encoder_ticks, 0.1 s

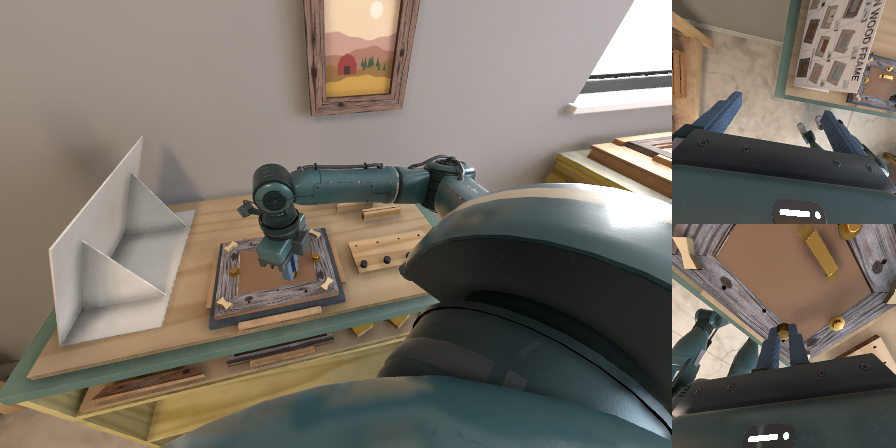R joints 58 54 -65 118 73 -97 31, 392 -226 88, 0 -1 -100, 47 -88 0, 14. L joints 112 35 -79 59 96 -99 -6, 597 253 414, 29 -19 -94, -56 -83 -1, 110. Torso joints 447. Base. Head -45 42. Camera 89 -59 521, 52 -53 -67, -71 -71 0
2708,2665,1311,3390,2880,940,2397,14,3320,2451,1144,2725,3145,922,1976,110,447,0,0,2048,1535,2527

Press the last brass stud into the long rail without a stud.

2721,2603,1303,3368,2869,922,2429,0,3320,2451,1144,2725,3145,922,1977,110,447,0,0,2048,1537,2527
